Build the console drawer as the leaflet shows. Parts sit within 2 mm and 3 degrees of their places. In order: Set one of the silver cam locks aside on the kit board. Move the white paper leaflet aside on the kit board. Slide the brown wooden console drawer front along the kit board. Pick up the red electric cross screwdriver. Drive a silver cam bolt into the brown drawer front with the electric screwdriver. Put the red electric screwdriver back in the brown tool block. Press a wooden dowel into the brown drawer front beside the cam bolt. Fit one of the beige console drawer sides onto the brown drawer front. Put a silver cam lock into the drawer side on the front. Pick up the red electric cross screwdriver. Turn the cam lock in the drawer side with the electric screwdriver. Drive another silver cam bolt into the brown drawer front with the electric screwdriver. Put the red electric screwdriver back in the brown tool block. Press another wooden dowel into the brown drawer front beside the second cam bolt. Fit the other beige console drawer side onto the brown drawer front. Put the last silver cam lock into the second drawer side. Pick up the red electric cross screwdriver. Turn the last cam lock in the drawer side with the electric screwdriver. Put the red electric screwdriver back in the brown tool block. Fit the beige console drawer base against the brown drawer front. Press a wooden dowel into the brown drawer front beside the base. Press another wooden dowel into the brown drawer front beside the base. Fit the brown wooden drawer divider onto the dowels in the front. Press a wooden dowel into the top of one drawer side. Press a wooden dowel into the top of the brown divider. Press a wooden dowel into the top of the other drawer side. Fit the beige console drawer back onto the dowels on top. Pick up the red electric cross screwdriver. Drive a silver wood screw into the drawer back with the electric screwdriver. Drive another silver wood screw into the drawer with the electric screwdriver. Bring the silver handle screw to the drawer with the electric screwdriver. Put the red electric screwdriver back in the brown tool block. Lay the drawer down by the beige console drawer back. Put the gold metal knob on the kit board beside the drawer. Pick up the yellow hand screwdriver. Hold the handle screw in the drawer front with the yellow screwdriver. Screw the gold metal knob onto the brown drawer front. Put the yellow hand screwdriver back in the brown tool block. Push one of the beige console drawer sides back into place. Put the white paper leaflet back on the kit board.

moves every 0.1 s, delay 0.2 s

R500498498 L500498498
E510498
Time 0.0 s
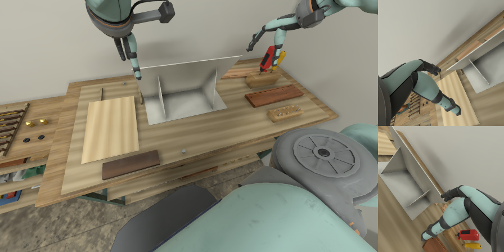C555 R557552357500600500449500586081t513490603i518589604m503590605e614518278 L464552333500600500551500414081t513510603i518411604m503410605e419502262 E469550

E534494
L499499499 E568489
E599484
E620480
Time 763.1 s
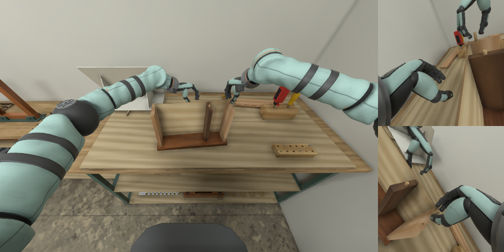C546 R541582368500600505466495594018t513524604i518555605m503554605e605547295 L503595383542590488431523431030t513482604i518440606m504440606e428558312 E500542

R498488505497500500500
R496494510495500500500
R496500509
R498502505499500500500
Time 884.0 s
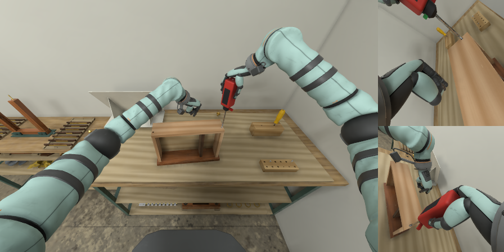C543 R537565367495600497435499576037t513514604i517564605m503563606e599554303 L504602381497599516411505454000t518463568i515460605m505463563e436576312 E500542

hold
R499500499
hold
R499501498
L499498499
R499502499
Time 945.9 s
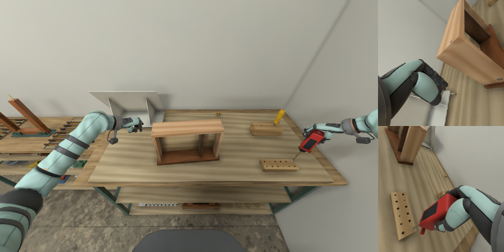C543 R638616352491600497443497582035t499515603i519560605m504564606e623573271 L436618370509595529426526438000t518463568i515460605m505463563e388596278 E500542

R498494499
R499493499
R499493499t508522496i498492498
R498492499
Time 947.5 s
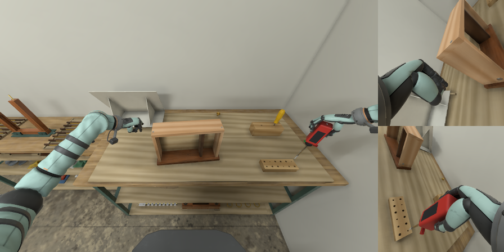C543 R638604352491600497443497582035t498515603i519560605m504564606e625567271 L436618370509595529426526438000t518463568i515460605m505463563e388596278 E500542

R491486497501499500500 L499503486501498501500
R482476495501497499500 L500508472502497503500
R467482491502493499500 L501512461504496504500
R453494489504491499500 L502515454504495505500e493518461
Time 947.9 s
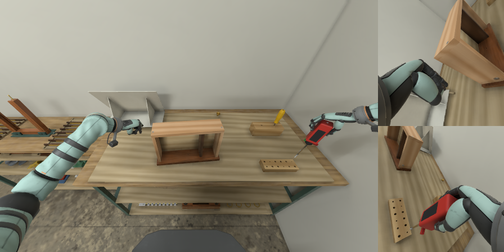C543 R635601352491600498442497582035t498515603i519560605m504564606e625566269 L436620366507595530427525437000t518463568i515460605m505463563e386597275 E500542

R447501488504490499500 L504518452504495505500e499522459
R447502488504489499500e504503486 L509520455504495505500e506524459
R448502490504489499500e503501489 L521523464504494506500
R448502490504490499500e501504494 L531525474505493507500
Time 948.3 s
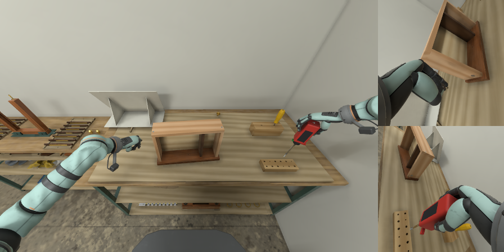C543 R616599348494600502432495573035t499515603i519560605m504564606e629566262 L438627348497593536430524433000t518463568i515460605m505463563e384604259 E500542

R447503490503490500500e499508498 L538525485505494506500
R448502490503489500500 L542524493504494506500
R448502489504489499500 L541524501504494506500
R447502489504489499500 L536522507505495505500
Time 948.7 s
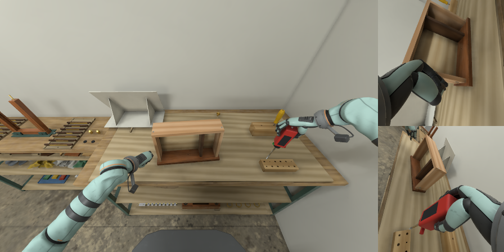C543 R593601344495600506421493561035t499515603i519560605m504564606e629568259 L452638338485590542434523428000t518463568i515460605m505463563e397619248 E500542

R446501489504489499500 L526518514504496504500
R446501489504490499500 L515515521503496504500
R446501489504490499500 L509512525503497503500
R447501489504489499500 L505510527503498503500
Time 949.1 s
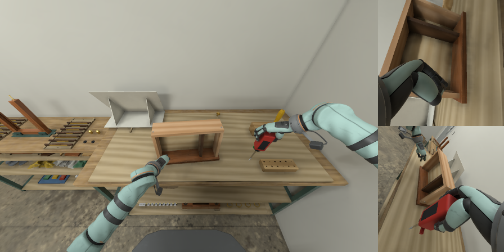C543 R571603340496599511412492547035t499515603i519560605m504564606e627572262 L466648343475586545439522424000t518463568i515460605m505463563e416628249 E500542

R447501489504489499500 L503508523502498502500
R448502489504489499500 L501505517501498501500
R448502489504490499500e479518526 L500502509501499501500
R448501489504490499500e475519528
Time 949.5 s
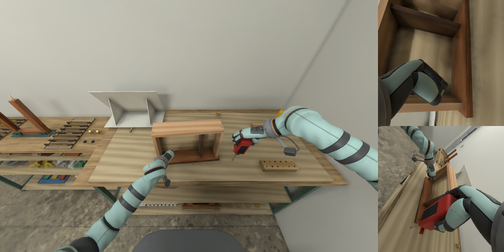C543 R545605335496599517405491530035t499515603i519560605m504564606e620579273 L469653355470583547441522422000t518463568i515460605m505463563e424627258 E500542

R448501488504489499500
R447501488504489499500
R448501489504490499500
R449502490503490499500
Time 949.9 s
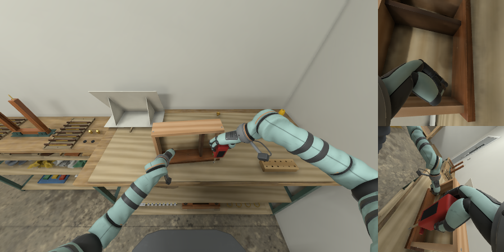C543 R525606331496598521402492516035t499515603i519560605m504564606e612584283 L469653356469583547441522422000t518463568i515460605m505463563e425627258 E500542

R454502493503491499500
R460502498503492500500e466510518
R473503509502495500500
R487505518501497500500
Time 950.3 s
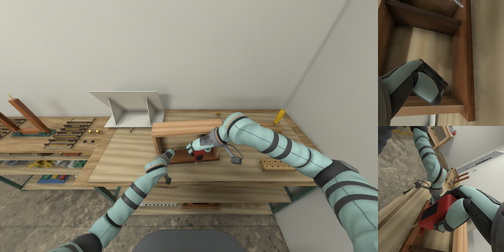C543 R502609328494597525400494500035t499515603i519560605m504564606e593589296 L469653355469583547441522422000t518463568i515460605m505463563e425627258 E500542

R495505524
R498504525
R498504525t505523495
R499505523
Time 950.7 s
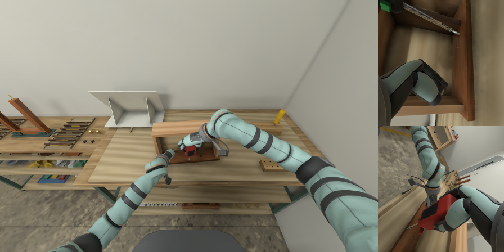C543 R498611337493597525400494497035t499515603i519560605m504564606e588590299 L469653355469583547441522423000t518463568i515460605m505463563e425627258 E500542

R499508516
R499510509
R500506503
hold
